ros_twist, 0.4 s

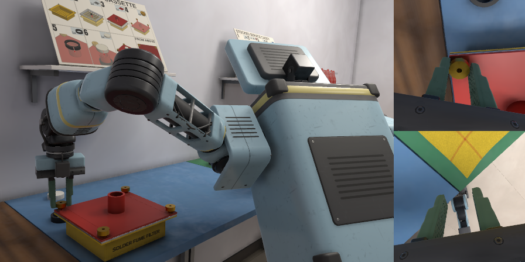R 397 -199 91, 0 -1 -100, -9 -100 1, 35. L 203 655 92, 0 1 -100, 18 -98 -1, 26. Base. Camera -659 612 410, 93 -34 -15, -34 -94 4

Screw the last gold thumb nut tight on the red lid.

right_twist: {linear: {x: 0.000, y: 0.000, z: 0.000}, angular: {x: 0.00, y: 0.00, z: 0.00}}
right_gripper: {position: 0.035}
left_twist: {linear: {x: 0.000, y: 0.000, z: 0.002}, angular: {x: 0.00, y: 0.01, z: -1.49}}
left_gripper: {position: 0.023}
cmd_vel: {linear: {x: 0.000, y: 0.000}, angular: {z: 0.000}}
